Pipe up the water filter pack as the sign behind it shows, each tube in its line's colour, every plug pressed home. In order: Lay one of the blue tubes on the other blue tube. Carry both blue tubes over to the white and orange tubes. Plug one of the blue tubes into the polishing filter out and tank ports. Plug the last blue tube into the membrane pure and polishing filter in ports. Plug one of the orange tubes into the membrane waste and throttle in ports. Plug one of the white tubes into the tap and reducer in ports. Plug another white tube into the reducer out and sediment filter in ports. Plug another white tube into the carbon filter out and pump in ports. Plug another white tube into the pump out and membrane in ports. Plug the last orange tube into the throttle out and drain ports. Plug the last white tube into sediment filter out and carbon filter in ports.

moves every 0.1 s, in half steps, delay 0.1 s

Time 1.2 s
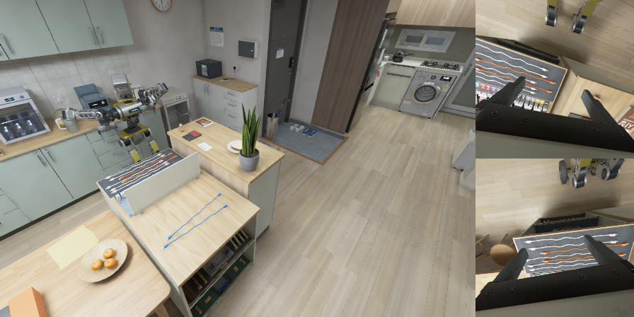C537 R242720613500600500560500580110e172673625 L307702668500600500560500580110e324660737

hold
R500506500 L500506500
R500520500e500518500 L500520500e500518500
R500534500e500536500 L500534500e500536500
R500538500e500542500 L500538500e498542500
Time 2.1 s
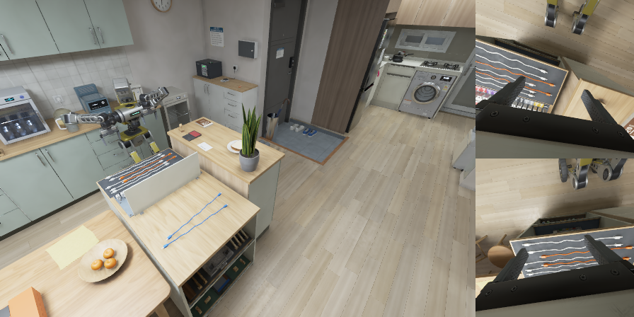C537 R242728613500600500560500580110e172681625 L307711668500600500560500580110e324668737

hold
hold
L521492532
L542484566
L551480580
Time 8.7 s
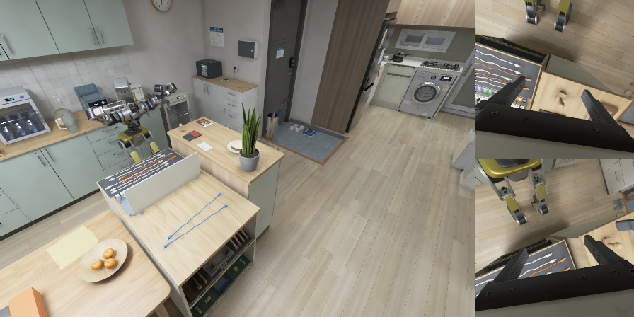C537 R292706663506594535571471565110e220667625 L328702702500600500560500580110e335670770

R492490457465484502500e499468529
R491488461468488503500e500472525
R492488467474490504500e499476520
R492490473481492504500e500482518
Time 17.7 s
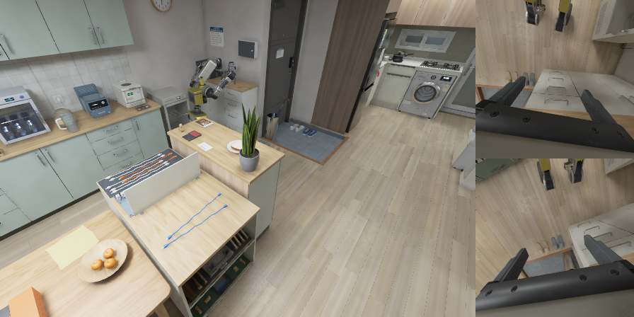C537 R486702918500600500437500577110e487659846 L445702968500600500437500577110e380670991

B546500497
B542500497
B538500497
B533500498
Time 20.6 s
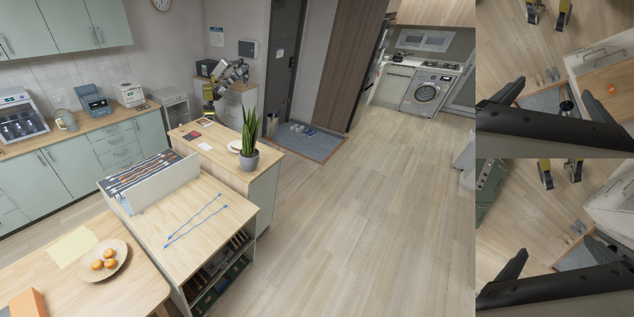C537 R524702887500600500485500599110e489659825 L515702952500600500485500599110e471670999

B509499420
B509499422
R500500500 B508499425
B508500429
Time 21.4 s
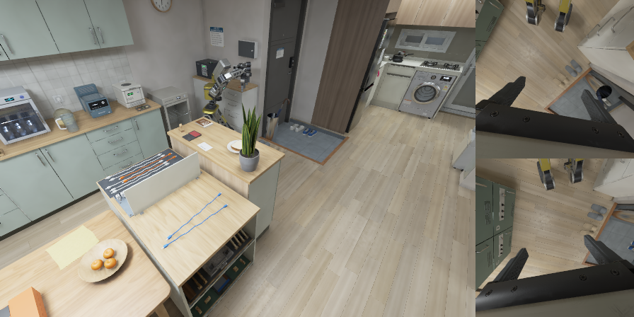C537 R515702846500600500527500596110e457659804 L532702909500600500527500596110e515670975

L500500502 B504500463
R500500502 B503500472
L501500502 B502500481
R501500502 B501500490
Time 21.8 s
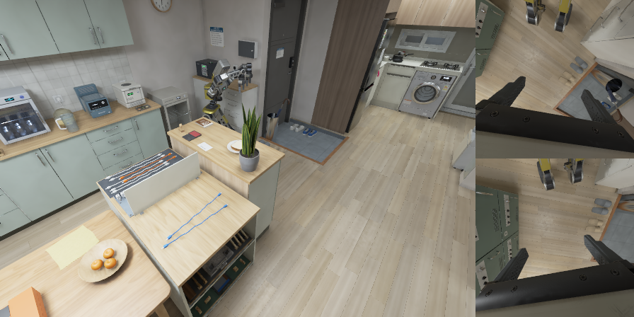C537 R510702839500600500536500593110e449659802 L534702899500600500536500593110e522670967

L500500502
hold
hold
hold
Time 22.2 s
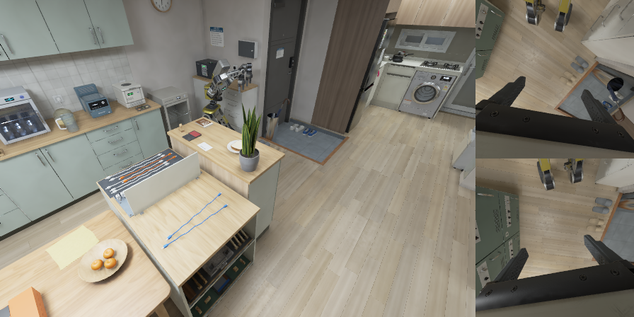C537 R510702838500600500536500593110e449659802 L534702899500600500536500593110e522670967

hold
B501500500
B503500499
B507500498
B511500496
B515500495
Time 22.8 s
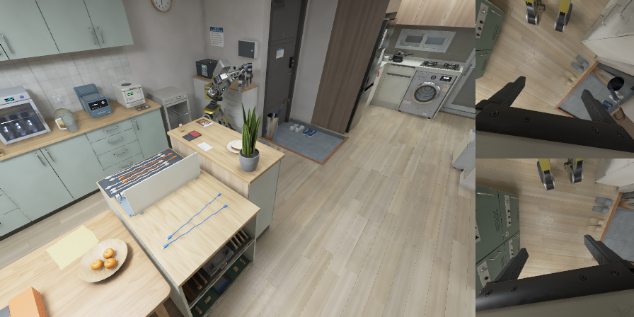C537 R512702837500600500537500593110e451659801 L536702898500600500537500593110e525670965

B518500494
B522500494
B525500493
B529500491
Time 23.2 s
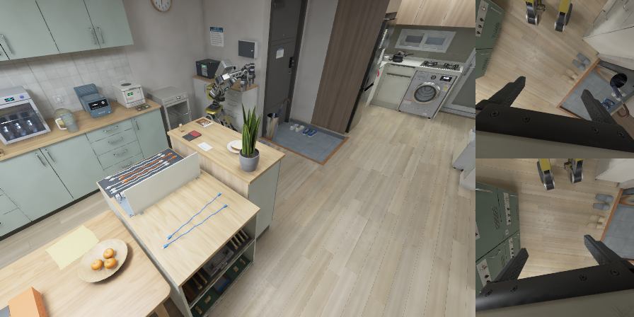C537 R519702832500600500538500592110e457659797 L544702892500600500539500592110e535670960

B532500490
B535499489
B538499488
B541499487
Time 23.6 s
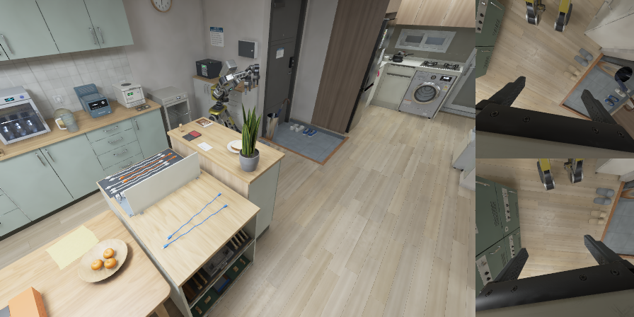C537 R531702823500600500541500591110e467659791 L558702883500600500542500591110e551670951

B544500487
B547500486
B550499485
B553499483
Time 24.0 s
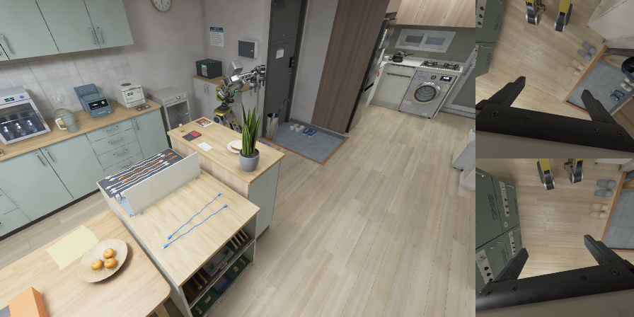C537 R546702812500600500545500589110e481659782 L576702870500600500545500589110e571670938

B555499483
B557499482
B560499482
B562499481
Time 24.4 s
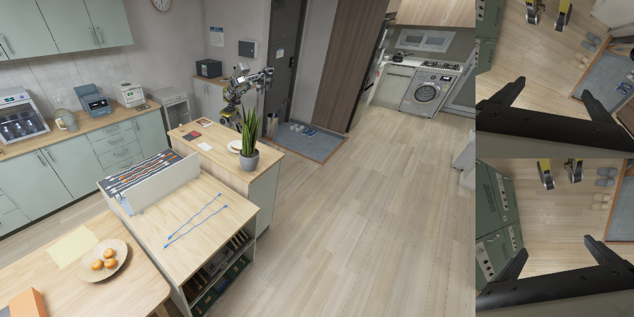C537 R564702796500600500550500587110e498659769 L597702852500600500550500586110e596670921

B564499480
B566499479
B568499479
B570499479
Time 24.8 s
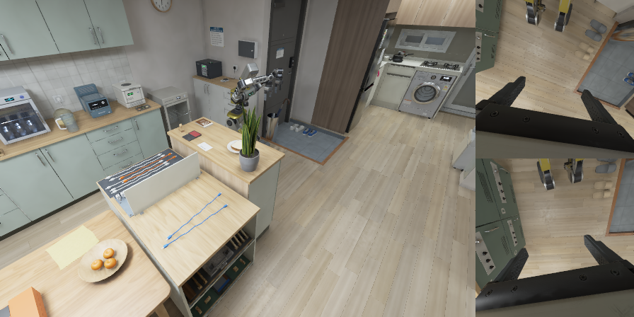C537 R584702777500600500555500583110e516659754 L620702831500600500556500583110e623670899

B571498478
B572498478
B573498477
B574499477
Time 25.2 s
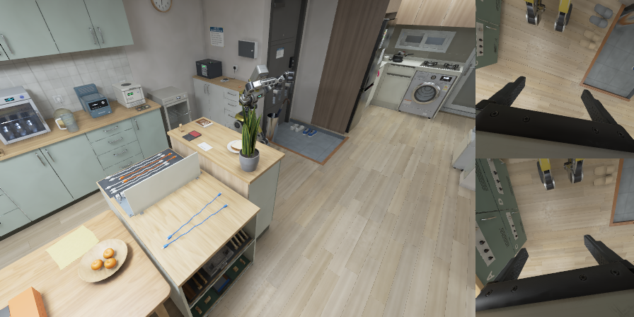C537 R603702754500600500561500579110e534659737 L643702806500600500561500579110e651670874

B575499477
B576498477
B576498477
B576498476
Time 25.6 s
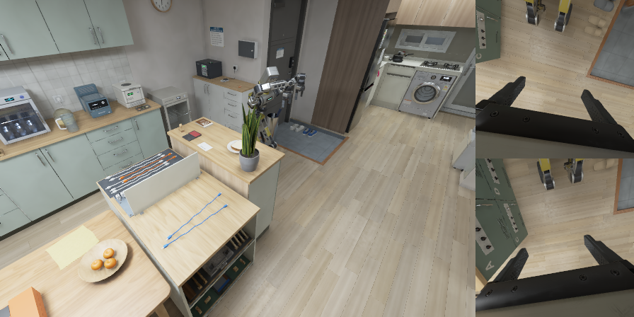C537 R623702729500600500566500575110e552659717 L666702778500600500566500575110e679670845

B576499476
B577499476
B576498477
B576498477
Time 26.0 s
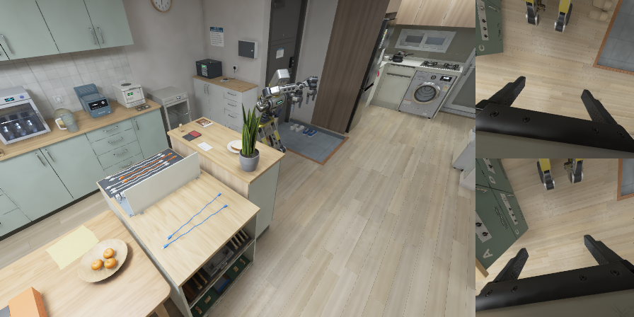C537 R641702703500600500572500570110e569659695 L687702748500600500572500570110e705670814

R498500500 B575498477
B574499477
B573499477
B573499478
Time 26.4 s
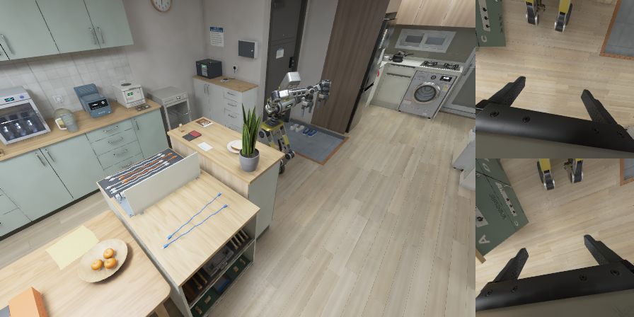C537 R656702676500600500576500565110e584659673 L705702718500600500576500565110e728670783

B571498478
B570498478
B568499479
B566499480
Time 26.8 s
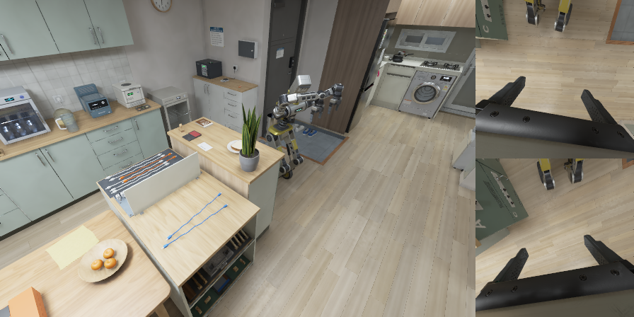C537 R668702649500600500580500560110e597659652 L721702688500600500580500559110e747670751

B564499480
B563499481
B561499481
B558499482
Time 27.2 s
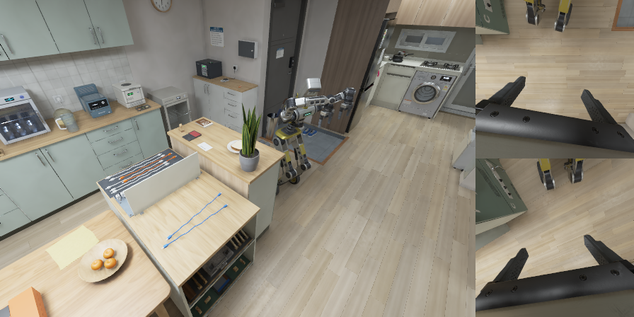C537 R678702625500600500584500555110e607659632 L733702661500600500584500555110e763670722

B555499483
B553499484
B551499484
B548499485
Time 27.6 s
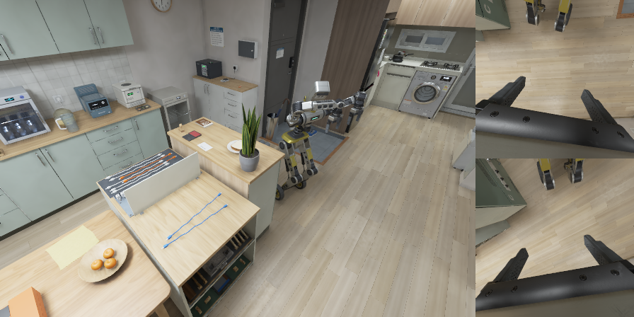C537 R685702604500600500586500550110e615659614 L742702637500600500586500550110e775670697

B545500486
B542500487
B538500488
B535499489
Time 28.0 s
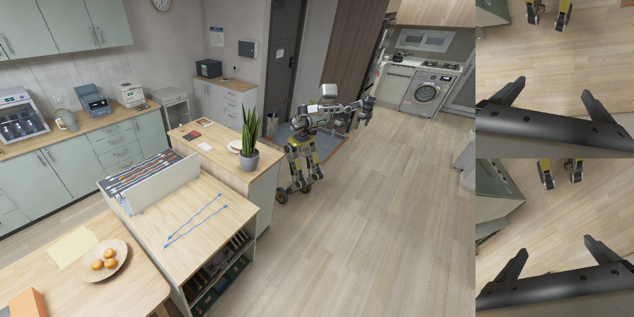C537 R691702587500600500588500547110e620659600 L748702617500600500588500547110e784670676

B532499490
B529500491
B526500493
B522500494
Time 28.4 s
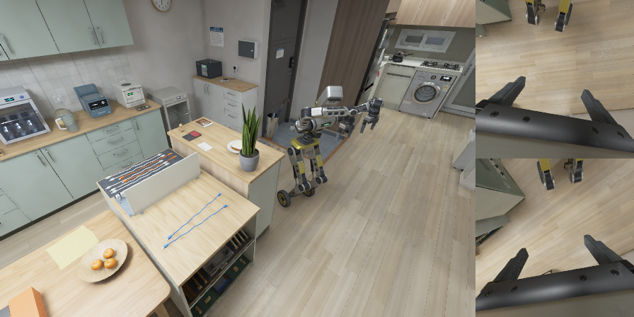C537 R694702575500600500590500544110e624659590 L752702604500600500590500544110e789670662

B519500494
B515500495
B512500496
B508500498
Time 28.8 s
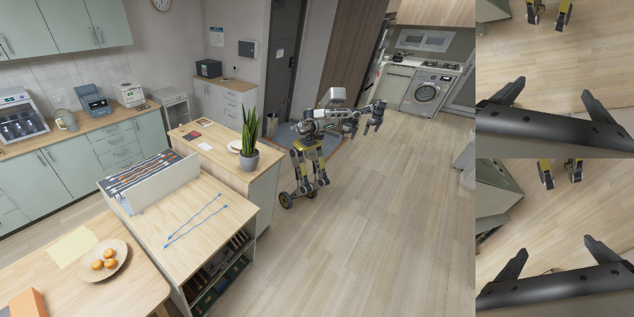C537 R695702569500600500590500543110e625659584 L754702597500600500590500543110e792670654

B504500499
hold
hold
hold
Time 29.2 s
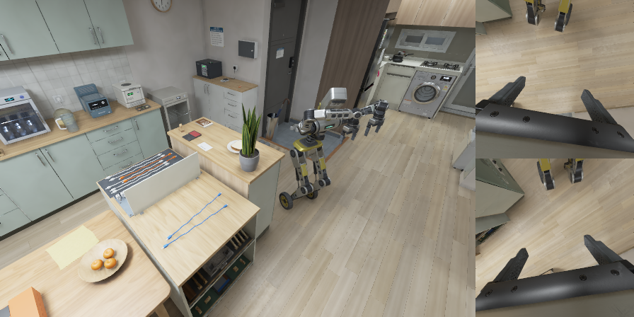C537 R695702568500600500590500543110e626659584 L754702596500600500590500543110e792670653

hold
hold
B502500499
B504500497
B508500495
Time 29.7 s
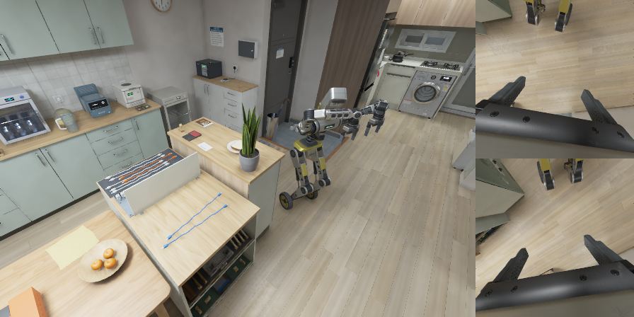C537 R695702567500600500590500543110e626659583 L754702595500600500591500542110e793670652

B512500493
B516500491
B519500489
B522500487
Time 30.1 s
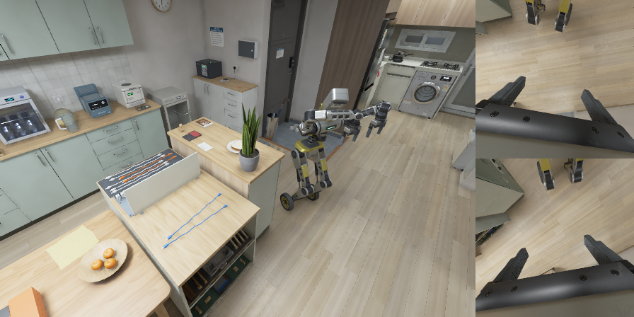C537 R695702561500600500592500540110e626659579 L755702587500600500592500540110e795670643

B525499484
B528499482
B532499480
B535500479
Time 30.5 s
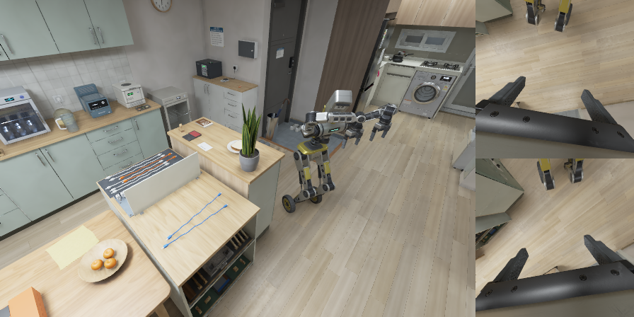C537 R694702549500600500594500535110e626659571 L755702572500600500594500535110e798670626

B538500477
B541499475
B544498473
L499500498 B547499471
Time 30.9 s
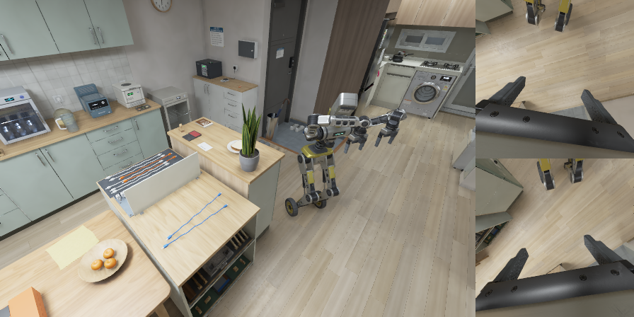C537 R692702533500600500596500528110e626659559 L755702551500600500596500528110e801670601

B550499470
R500500500 B552499468
B554498467
B557498465
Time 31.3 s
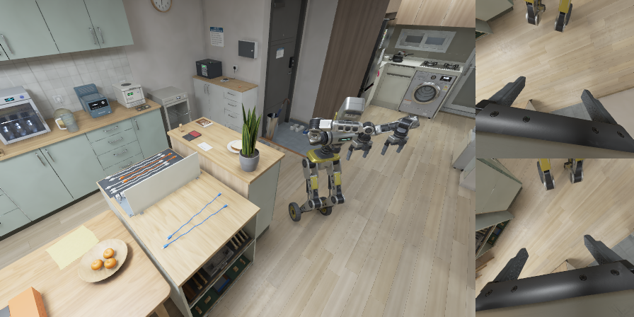C537 R688702512500600500598500519110e624659544 L752702524500600500598500519110e803670569

B560498464
B562498462
B563498461
B565497460
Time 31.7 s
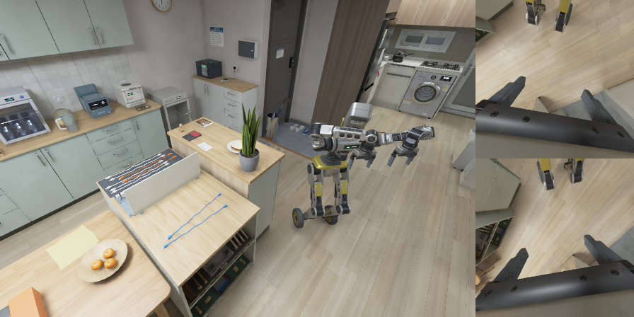C537 R680702487500600500600500507110e620659527 L745702492500600500600500507110e801670531

B567497459
B569497458
B571497457
B572497456
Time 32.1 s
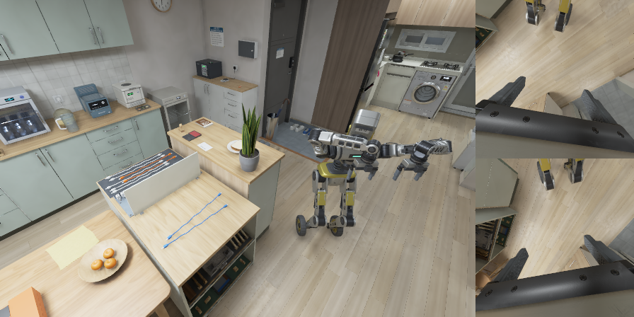C537 R667702461500600500600500495110e614659508 L732702458500600500600500495110e793670489

B572497455
B573497455
B575497455
B576497454
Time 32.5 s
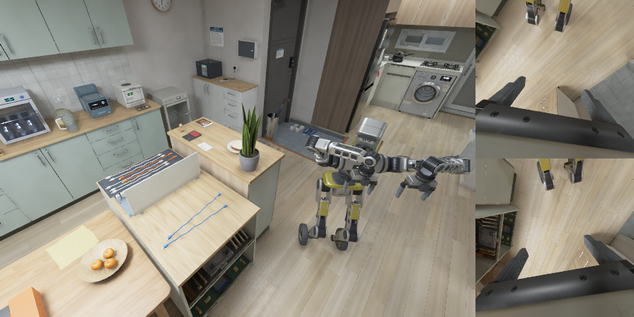C537 R651702436500600500598500481110e604659490 L715702423500600500598500481110e779670446

B576497453
B576497453
B576497454
B576497454
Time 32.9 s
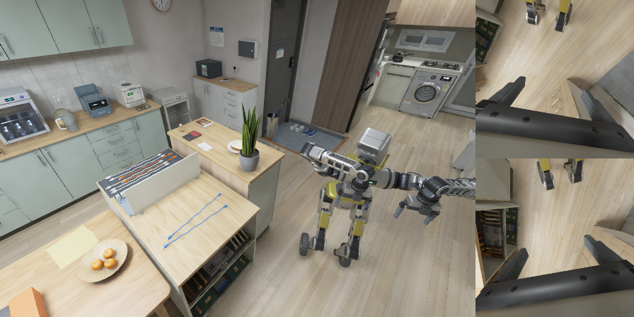C537 R630702411500600500595500467110e591659471 L692702390500600500594500467110e759670404

B576497453
B576496453
B576496454
B575497454
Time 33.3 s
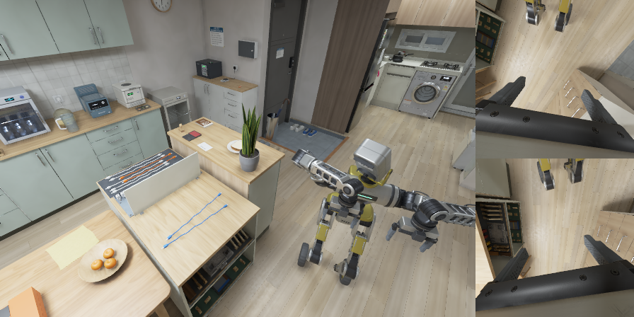C537 R606702390500600500589500454110e576659455 L664702361500600500589500454110e732670365

B574497454
B573497455
B572497456
B571497457
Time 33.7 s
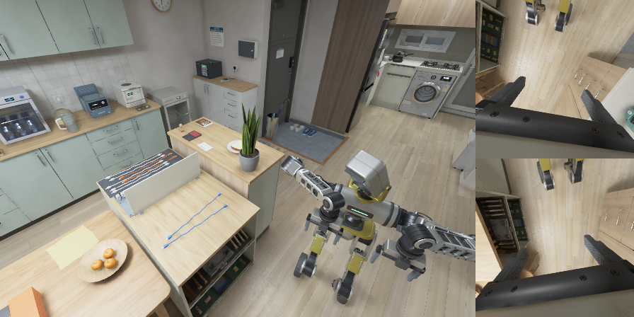C537 R580702374500600500582500443110e560659442 L633702336500600500582500442110e702670331

B569497458
B568498459
L500500502 B566498459
B564498460
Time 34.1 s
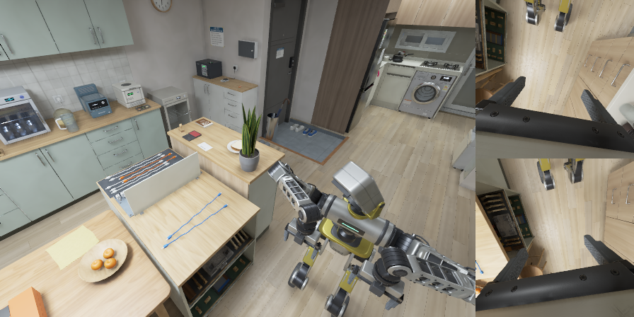C537 R555702361500600500574500433110e543659432 L603702317500600500574500433110e670670304

B562498462
B561498463
B559498464
B556498466
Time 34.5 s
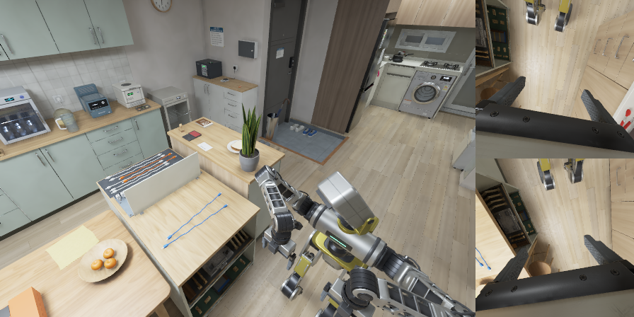C537 R530702353500600500566500425110e527659425 L573702304500600500566500425110e638670283

B553498468
B551498469
B548499470
B545499472
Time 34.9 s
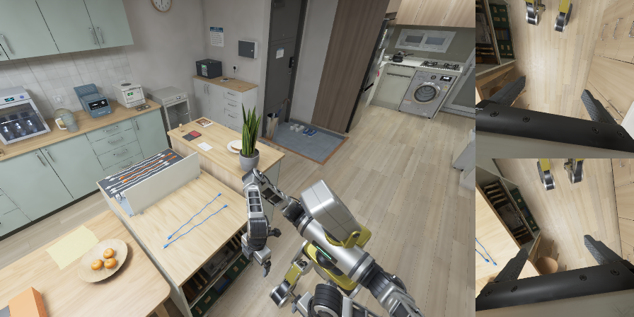C537 R509702349500600500558500419110e513659420 L547702296500600500558500419110e610670268

B542499474
B540499476
B537499478
B534500479
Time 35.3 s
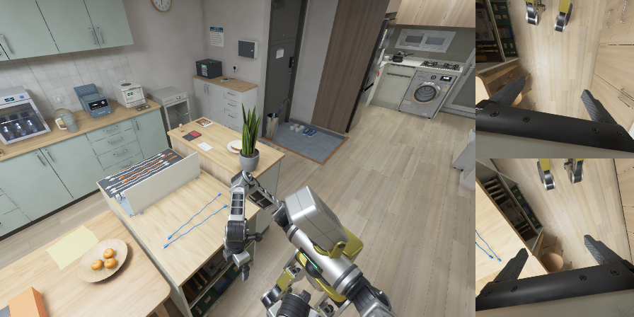C537 R493702346500600500552500415110e501659417 L526702291500600500552500415110e587670259

B530500481
L502500499 B526500484
B523499486
B520499488
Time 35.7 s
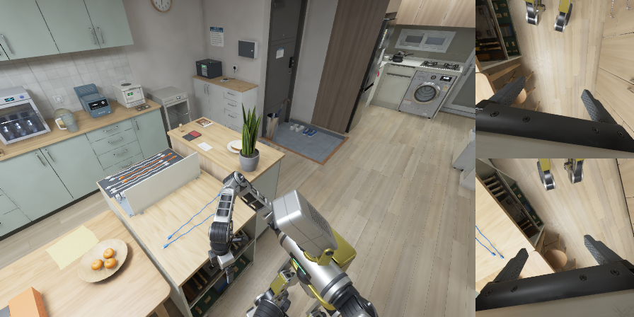C537 R481702346500600500548500412110e494659416 L512702288500600500548500412110e571670253

R500500500 B517500490
B514500492
B510500494
B506500496
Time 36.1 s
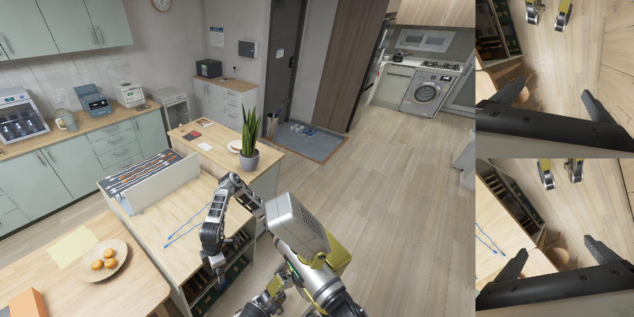C537 R475702345500600500545500411110e490659415 L505702287500600500545500411110e563670250

hold
hold
hold
hold
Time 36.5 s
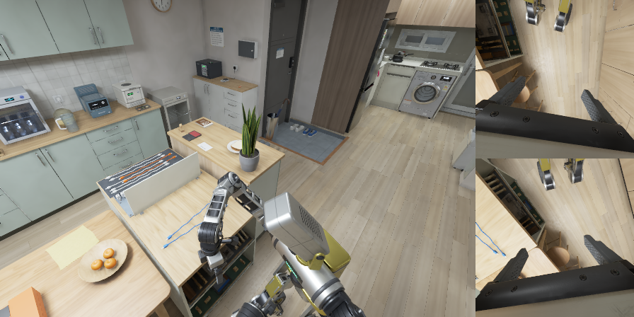C537 R475702345500600500545500411110e489659415 L504702287500600500545500411110e562670250

hold
B500500499
B501500494
B502500486
B502500478
B503500470
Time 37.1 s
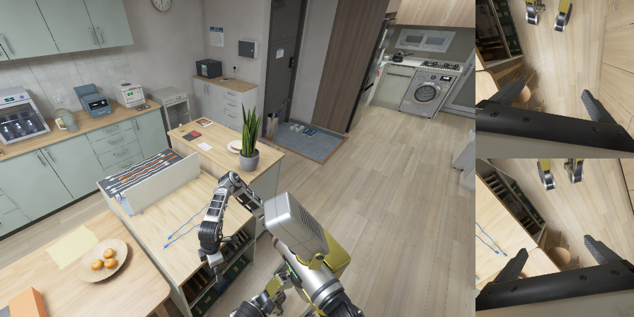C537 R474702348500600500543500410110e491659418 L502702289500600500542500409110e558670251

L500500502 B504500462
R500500502 B505500455
B506500449
B507499442
